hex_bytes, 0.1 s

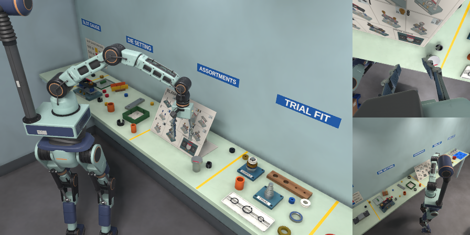R 28 922 1291, -1 100 1, 95 1 -31, 72. Base. Camera 1089, 0 53 85, 100 0 0

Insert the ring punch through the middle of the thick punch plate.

7B98718028008008007A0800800800
